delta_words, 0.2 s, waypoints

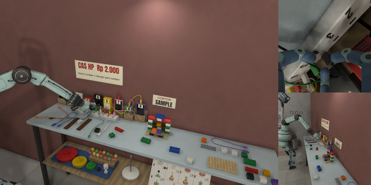R -368 780 1439, 27 68 68, 9 -72 69, 30, tips 0 -26 129, 18 11 132, -19 11 132. Base. Camera 829, 1 39 92, 100 -4 0

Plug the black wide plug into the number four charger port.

R up 7 away 3 tipnear 5 cw 3 tipleft 6 open 6t500488506i496498498m503498498 B500500500
